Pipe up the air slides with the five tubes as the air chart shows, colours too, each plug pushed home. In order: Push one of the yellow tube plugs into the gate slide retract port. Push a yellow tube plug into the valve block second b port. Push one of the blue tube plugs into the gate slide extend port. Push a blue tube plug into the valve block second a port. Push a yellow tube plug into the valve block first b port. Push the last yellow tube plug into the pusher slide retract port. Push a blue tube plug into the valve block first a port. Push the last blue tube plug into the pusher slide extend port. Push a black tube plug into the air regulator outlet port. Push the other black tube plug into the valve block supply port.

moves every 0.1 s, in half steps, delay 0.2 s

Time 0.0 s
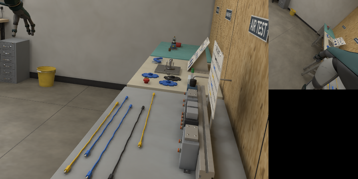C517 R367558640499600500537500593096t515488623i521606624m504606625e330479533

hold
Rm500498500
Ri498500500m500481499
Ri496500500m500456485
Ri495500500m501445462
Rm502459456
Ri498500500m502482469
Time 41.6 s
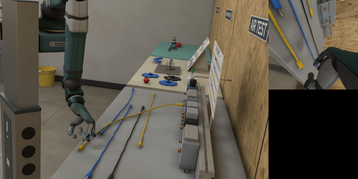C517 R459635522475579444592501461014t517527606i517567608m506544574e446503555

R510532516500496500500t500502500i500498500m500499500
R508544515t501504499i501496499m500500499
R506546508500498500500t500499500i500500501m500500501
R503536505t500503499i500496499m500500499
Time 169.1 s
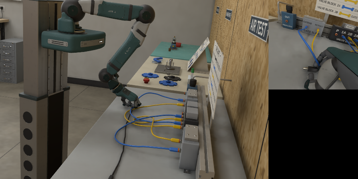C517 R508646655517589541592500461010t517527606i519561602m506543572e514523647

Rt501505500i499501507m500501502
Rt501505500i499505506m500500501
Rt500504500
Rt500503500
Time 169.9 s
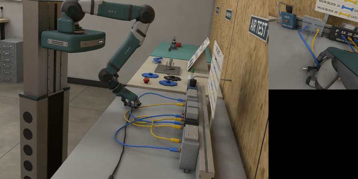C517 R508646655518589541592500461002t518535607i519561602m506543573e514523647

Rt500501498i498502505
R496518505m500501500
Rm500501499
Rt501502499i499502505
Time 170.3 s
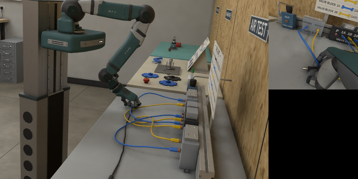C517 R508646655518589541592500461001t517536606i519561602m506543573e514523647

hold
hold
R496506505t501501499i499503505
R498494506t500497500i498505505m500500501
R504490508t499491502i498507505m500500502
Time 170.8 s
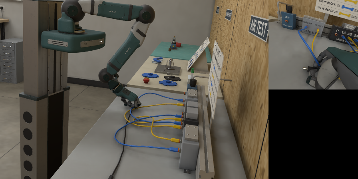C517 R508646655517589541592500461001t518536606i519560602m506544571e514523647

R510490509t499490502m500500502
R508496509500498500500i499505502m500500502
R504504506t500497500m500500502
R501512503i500503500m500499502
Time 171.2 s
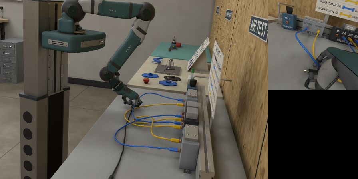C517 R509644656516589542592501461012t517528607i517567608m506544573e514520648

R497514501
R489512503i500501499
R482510503500498500500i500500499
R480508504i500499500
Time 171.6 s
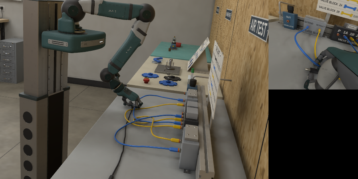C517 R509646656516589542593501462015t517526607i517570608m506543575e513522648

R480510504500498500500i500498500
R487508502
R493506502i500498500m500501501
Rt500501499i500498499m500501500
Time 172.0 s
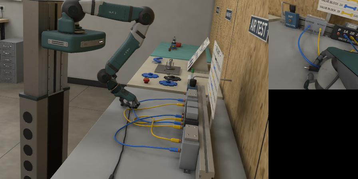C517 R505647657516589542593501464015t518526607i517570608m506543574e513525650

Rt500503499i501496499m500500498
Rt500507498i501493498m500500497
Rt501513495i502487494m500500497
Rt502520491i504481490m500500497
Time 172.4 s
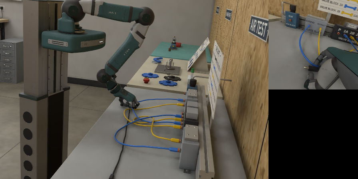C517 R505647657516589542593501464013t518528606i517568607m506543573e513526650

Rt502518491i504482491m500500497
Rt502516492i500485494m500500497
Rt503517491i499486495m500500497
Rt503518490i501484493m500500497
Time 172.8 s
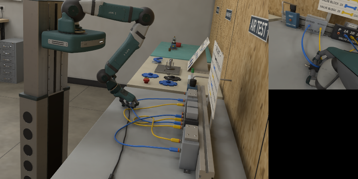C517 R505648657516589542593501464000t517536604i520560603m506543568e513526650

Rt503519488i499483491m500500497
Rt503519488i504481490m500501498
Ri504481489m500501498
Rt503520487
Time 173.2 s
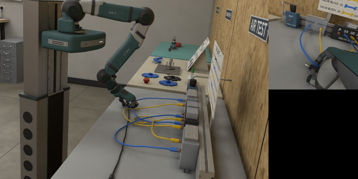C517 R505647657515589542593501464000t518538605i518559606m506544565e513526650

hold
R499498504502500501500
R501490509502498501500
R508484520502496501500
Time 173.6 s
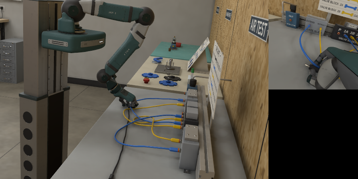C517 R505647657515589542593501464000t518538605i518559606m506546564e513526650

R514482530503492499500t503519488i504481489
R519486538503490499500t502515491i503485492m500500498
R527490547504490499500t502511494i502488495m500501497
R540494559505490497500t502509495i502490496m500500498
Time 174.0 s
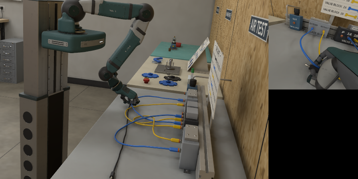C517 R507644662514589544595501468000t517538605i518559607m506545563e513522654

R548498566507490498500m501500500
R544502558504492499500m500499501
R534504543503494499500t502511494i502489495
R526508530503496499500t502513492i502487493
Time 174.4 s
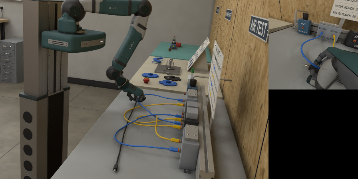C517 R516643675511587548597501475001t518537606i519559607m507546561e510516662

R520512523
R512514514502498501500
R508514509t502516491i502485492m500500501
R503510503t503518489i503483490
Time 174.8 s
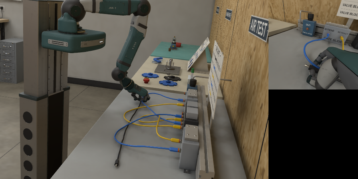C517 R521645681510586550597501478000t518537606i519559607m506545562e508516666

Rt503520487i503481488
Rt503522485i503480486
hold
Rt504521486i504480487
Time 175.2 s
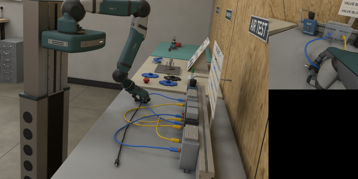C517 R522647682510586550598501478000t517537606i519559607m506545562e508518667

Rt502513497i501487498m500499503
Rt499490513i498509512m500499506
Rt496472516i496528515m500498509
Rt496468512i497530511m500500506
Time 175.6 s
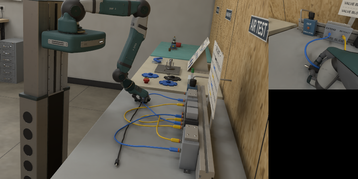C517 R522647682510586550598501478000t517536608i518559609m506545564e508517667

Rt496464507i498533507m500500506
Rt496467502i498533503
Rt495472499i498532501
R500524500t496482498i497530499
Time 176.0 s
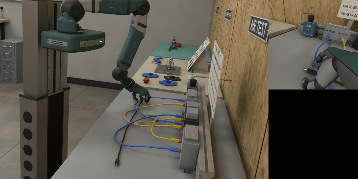C517 R522644682511586551598500478033t520511622i517576621m506544573e508515667

R502524501499500504500t497492498i497527497
Rt496499499
Rt489505500i495503499
R498514499t488510501i495495501
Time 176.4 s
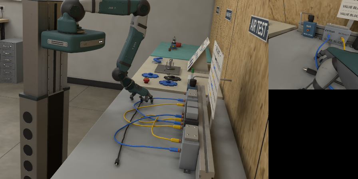C517 R522645681512586551598500478072t521488620i519607621m506544574e508516667

R499506496t489516500i495489502
R501494490t494521499i497482506
R500472479498504499500t497523497i499474506m500500498
R497452470500506500500t501517495i501477504m500500497
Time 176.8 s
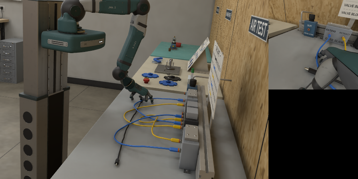C517 R521644682510586550598502478063t516497620i515607621m506544574e508515668

R494442460501510498500t500497502i501492498m500500501
R495446452501512498500t500492504i501500496
R495458450500512500500t500490505i500504497m500500502
R496470453500512500500i500503500
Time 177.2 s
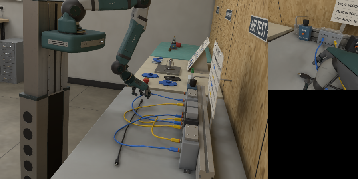C517 R521634675513586550596501473036t514512619i515584624m506544573e508506663

R497482465500510500500i500502501
R497492478500506500500
hold
Rt499500500
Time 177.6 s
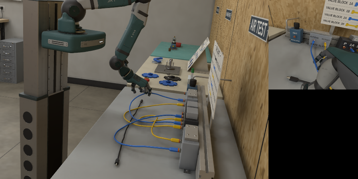C517 R520628667517586548594501465045t515505622i515588623m506544574e509500656

R501500498
hold
R500502500t501501498i500497495
R496508507500498500500t502508491i501489484
R489514515500496500500t502511484i501489485
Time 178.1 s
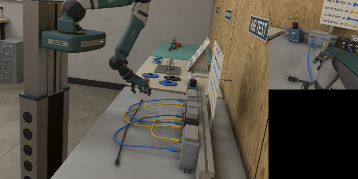C517 R520628666517586548593501464045t514505622i515588623m506544574e509500655

R483524526503492499500t501511487i501491491
R479530533503492499500t501509492i501491498
R477532532503490499500t501508498i501495500
R480528529502492501500t500504499i500495500
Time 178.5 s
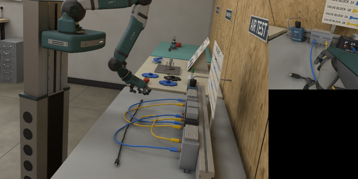C517 R518631669516586549595501467028t516517609i516576608m506544574e509504658

R488516517502496501500i500497500
hold
R497500501t500503500
Rt501504500
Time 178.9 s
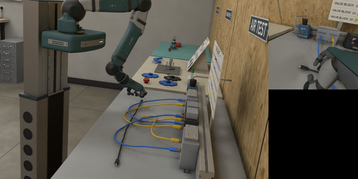C517 R514636675513585551596501473018t516523606i517569608m506544574e509511664

Rt501503499i501496498m500500499
Rt501502500i500499500m500499500
R510506508500500500500t500503499i501495498m500500499
R529516522503498499500t500501500i500499500m500500501
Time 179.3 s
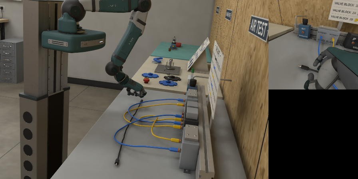C517 R514636675513585552596501473014t517526606i517567608m506544574e509511664

R537530529t500507498i501493497m500500498
R533544528502498501500t500501500i500499500m500500501
R524546518t500500501i499502501
R512534508i499504502
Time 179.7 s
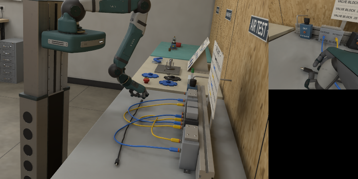C517 R519640679513584553597501474009t517529605i518563606m506543574e508513666

R502520501
hold
Rt500499500
R498506499500500500500i500501501
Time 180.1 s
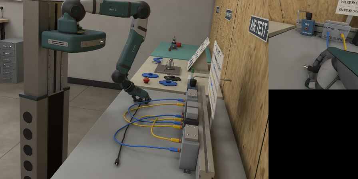C517 R522647682513584553597502474009t517530606i518564607m506543574e508520667

hold
hold
Rt499499501
Ri499502502
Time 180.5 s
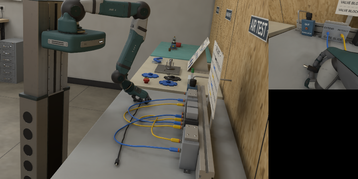C517 R522647682513584553597501475009t518529606i518564607m506543574e508520667

Rt500504501i500497502
Ri500496501
hold
Rt499503500i500495500
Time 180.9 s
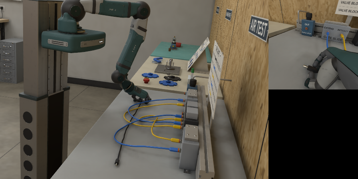C517 R522647681513584553597501475008t518530607i518563608m506543574e508520667

Rt499498500i500496501
Rt499498499i499500500
Rt500508496i501492496m500500499
Rt501518491i503485491m500500497
